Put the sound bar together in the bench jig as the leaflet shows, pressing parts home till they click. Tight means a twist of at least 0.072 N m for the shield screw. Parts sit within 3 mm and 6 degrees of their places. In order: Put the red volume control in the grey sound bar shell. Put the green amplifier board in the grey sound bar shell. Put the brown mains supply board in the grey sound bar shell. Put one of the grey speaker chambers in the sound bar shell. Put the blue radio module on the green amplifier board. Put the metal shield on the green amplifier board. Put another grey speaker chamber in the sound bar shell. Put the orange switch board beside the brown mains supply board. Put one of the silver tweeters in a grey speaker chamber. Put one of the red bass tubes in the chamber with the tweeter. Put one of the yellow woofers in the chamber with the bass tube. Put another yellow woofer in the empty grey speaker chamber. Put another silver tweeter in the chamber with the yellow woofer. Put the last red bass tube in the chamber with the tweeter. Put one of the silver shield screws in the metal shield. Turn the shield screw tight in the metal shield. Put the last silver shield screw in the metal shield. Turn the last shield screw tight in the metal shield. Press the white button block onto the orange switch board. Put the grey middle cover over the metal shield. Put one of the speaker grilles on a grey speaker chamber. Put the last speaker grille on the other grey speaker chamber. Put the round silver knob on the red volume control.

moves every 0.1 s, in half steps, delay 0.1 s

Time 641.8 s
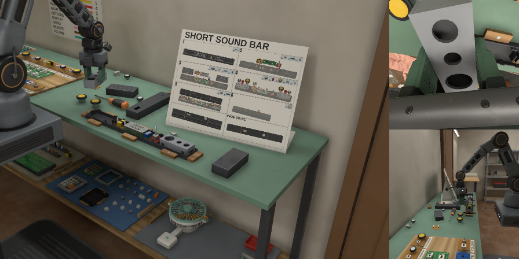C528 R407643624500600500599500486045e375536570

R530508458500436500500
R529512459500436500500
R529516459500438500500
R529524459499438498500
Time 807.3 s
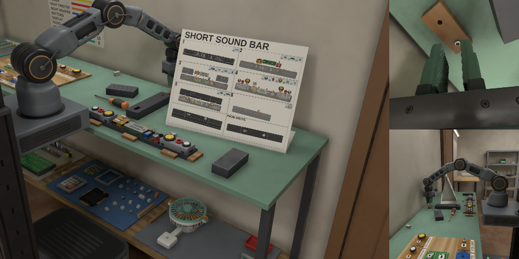C528 R482662664500600501423500437019e427575611

R502530493
R502528493
R501520494
R500512497
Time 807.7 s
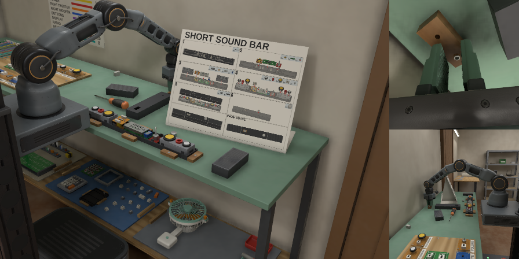C528 R483668662500600501423500437019e428577611

hold
hold
hold
R498502501500500500481
hold
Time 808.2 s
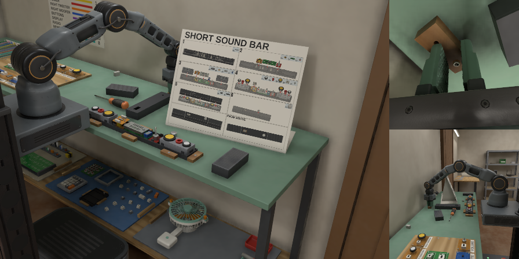C528 R483669662500600501423500437019e428578612

hold
hold
R500496500
R499488498
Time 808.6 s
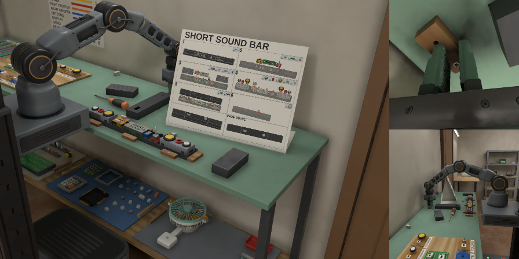C528 R482669662500600501423500437015e428578612

R495478491500498500500
R494470479500496500500
R486466460500494500500
R477466439500490500500
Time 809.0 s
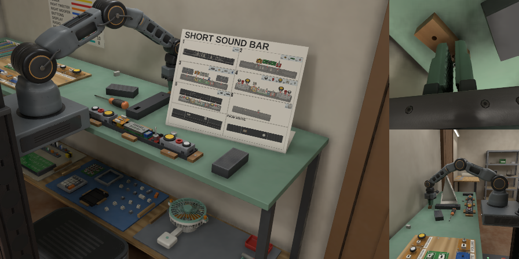C528 R482665660500600501424500435008e427574610

R468472418498486501500
R464480406498484501500
R460488399498482501500
R459490397500482500500
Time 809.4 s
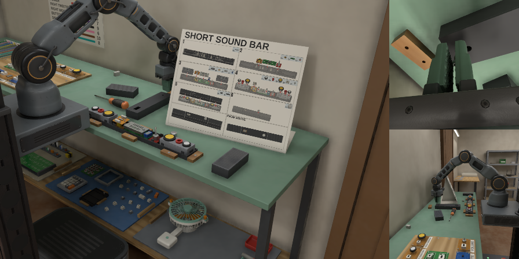C528 R476660644500600500430500429008e423559601

R459492397500482500500
R461496396498482501500
R461498396498482501500
R461498396498482501500
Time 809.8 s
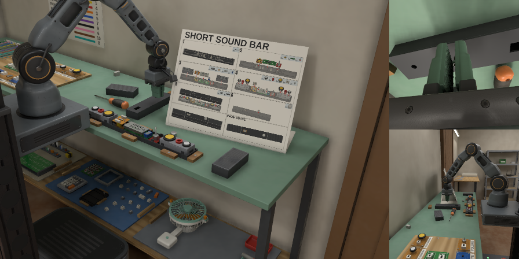C528 R467658621500600501440501420008e417547590

R459498397500482500500
R459502397500482500500
R459506397498482501500
R462510400498482501500
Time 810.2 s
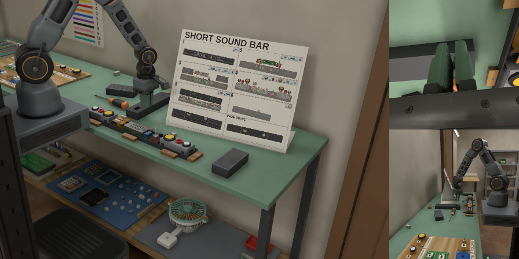C528 R460658602500600501450501413008e412540579

R468514411498484501500
R473516427497486500500
R483514450499490498500
R489510470
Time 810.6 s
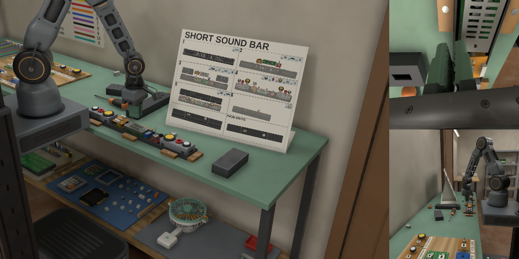C528 R451661580500600500462500407008e410537570

R496506485498498501500
R498504494
R500502497500500500500
hold
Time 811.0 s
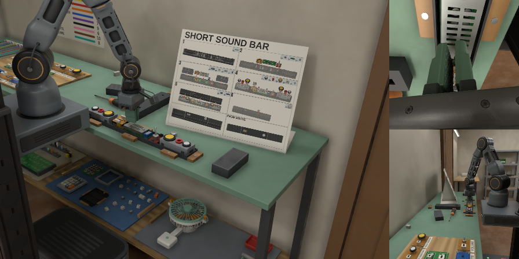C528 R450662576500600500465500406008e410537569

hold
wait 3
R500504500
R498506501
R498508501
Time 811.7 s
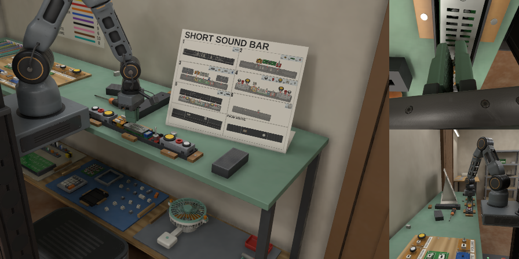C528 R450662575500600500465500406008e411538569

R500508500
R500508500
hold
R500502500
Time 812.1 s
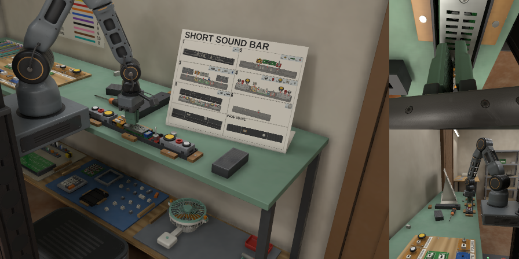C528 R450664575500600500465500406008e412538569

hold
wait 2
R500502500
hold
R500504500
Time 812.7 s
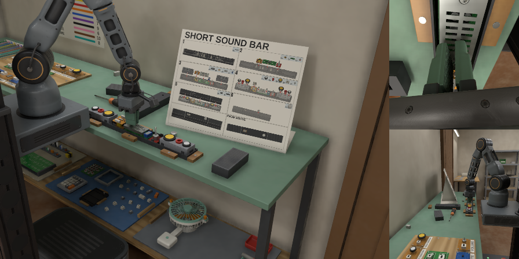C528 R450665575500600500465500406008e413539569

R500504500
R500504500
R501502502
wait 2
R500502500502516499505
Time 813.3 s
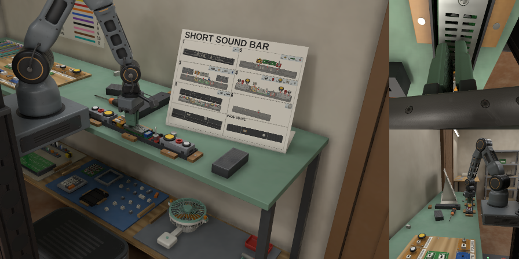C528 R449665575500600500465500406008e413539569

R499500498502536499500
R496500495500564500500
R495500494500588500500
R493500495500598500500
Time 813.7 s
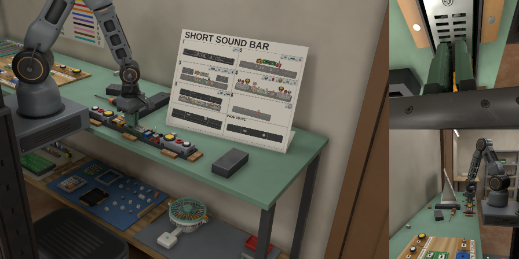C528 R449665575500600500449500414008e413539569

R492500496500602500500
R490500497500602500500
R490500500500602500500
R491500502500600500500
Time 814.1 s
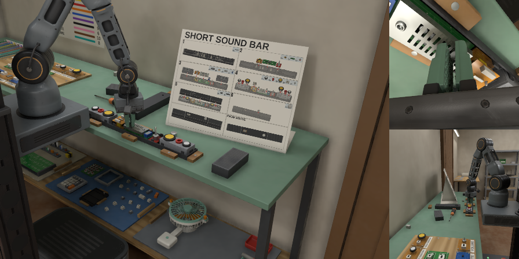C528 R447665573500600500402500479008e412538568

R491500505500596500500
R494500505500578500500
R495500504500552500510
R500500503500526500504
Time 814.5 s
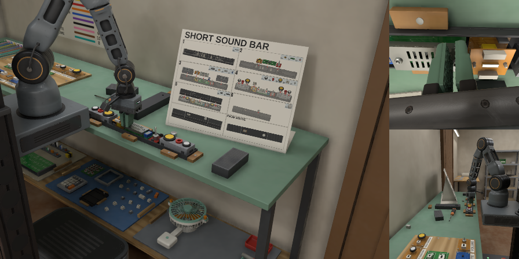C528 R445665574500600500411500545008e411538568

hold
R501500502500502500500
hold
hold
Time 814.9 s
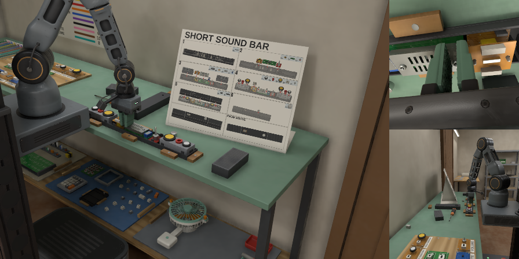C528 R445665574500600500417500556015e411538568

R500500500500494500500
R502502496500478500500
R505504493500454500500
R509502493500422500500
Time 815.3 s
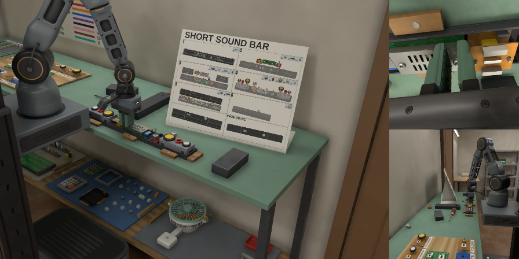C528 R445665574500600500415500553012e411538568

R513500494500396500500
R516500498500382500500
R516500500500380500500
R515500506500380500500
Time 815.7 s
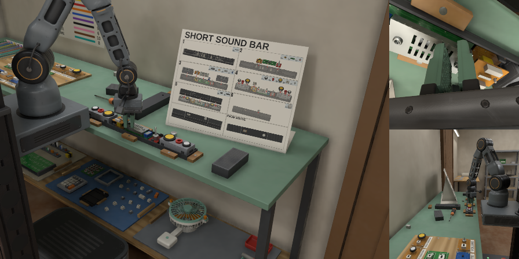C528 R447666573500600500400500493012e413539568

R513500510500380500500
R510500513500380500500
R508500514500382500500
R504500515500382500500
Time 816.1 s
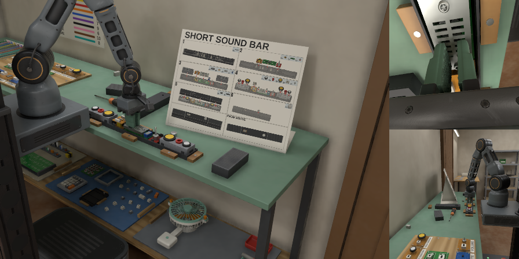C528 R450666575500600500452500412012e414539569

R500500516500380500500
R494500515500380500500
R492500512500384500500
R492500509500406500500
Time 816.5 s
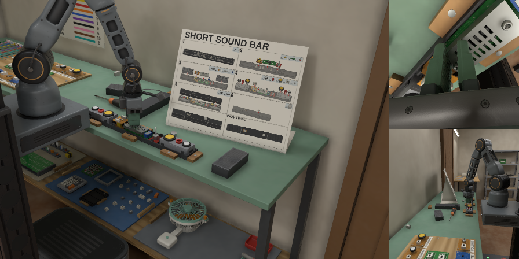C528 R450666578501600500537500407012e414540570

R494500505500432500497
R497500502500462500500
R498500501
R500500500500500500497
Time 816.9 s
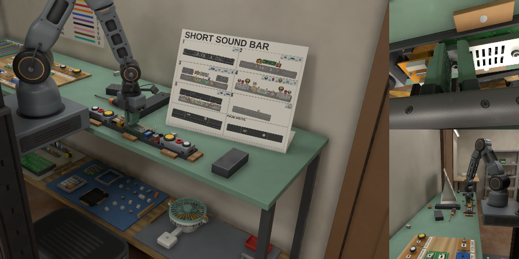C528 R449666579501600500579499439011e413539571

R500500500500502500497
hold
R502500499500504500500
R503500498500524500500
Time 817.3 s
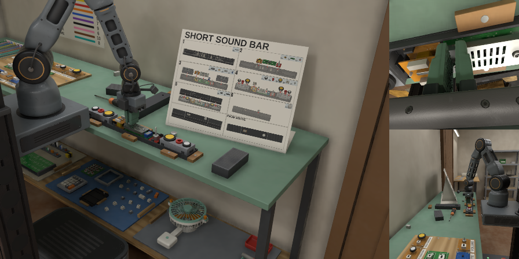C528 R449666579501600500579499439008e413539571

R503500495500550500500
R504500492500580500500
R504500489500604500500
R503500488500616500500
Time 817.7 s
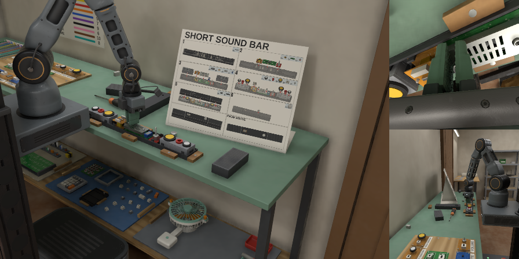C528 R450666579501600500561500421008e414539571

R500500487500618500500
R497500487500618500500
R496500488500620500500
R493500491500620500500
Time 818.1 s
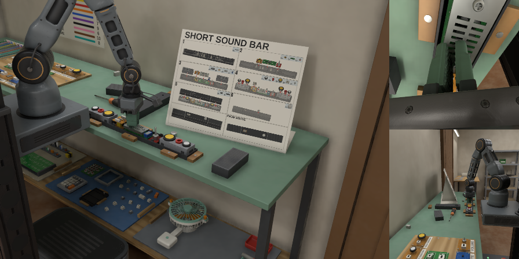C528 R450666575501600500470500405008e414539569

R491500492500618500500
R489500496500618500500
R489500499500620500500
R488500502500620500500
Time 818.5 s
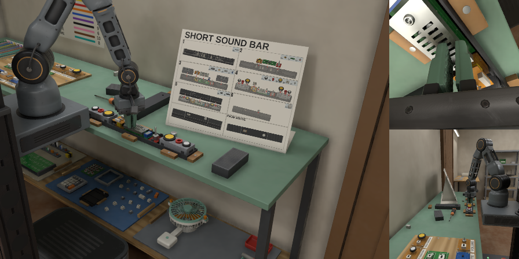C528 R448666573500600500407500463008e413539568

R490500503500614500500
R494500505500594500500
R497500505500568500504
R501500504502536499500
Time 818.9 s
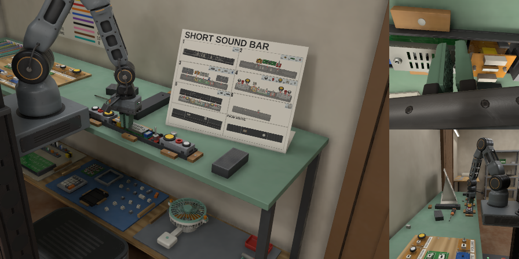C528 R445666573500600500406500535008e412538568

hold
R504500502499502498500
hold
hold
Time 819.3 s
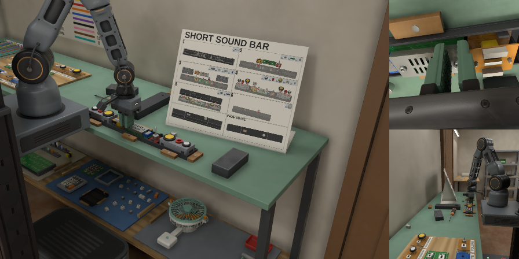C528 R445666574500600500417500556012e412538568

hold
hold
R503500498500476500500
R506500495500448500500
R511500494500418500500
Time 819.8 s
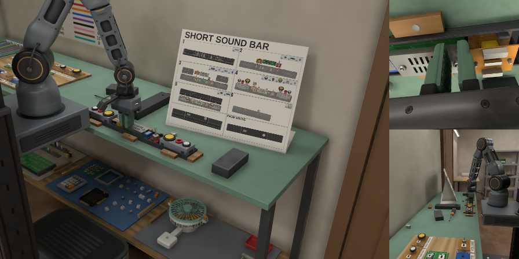C528 R445666574501600500413501550012e412538568

R513498494500394500500
R516498498500384500500
R516500500500382500500
R515500506500382500500
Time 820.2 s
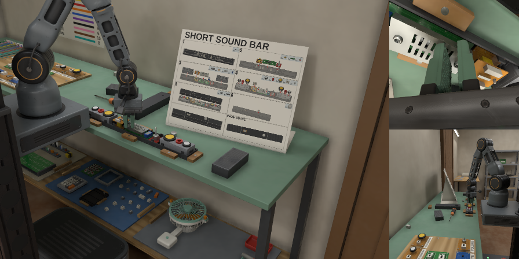C528 R448666573501600500402501481012e413539568

R513500510500382500500
R510500513500382500500
R507500515500380500500
R502500516500380500500
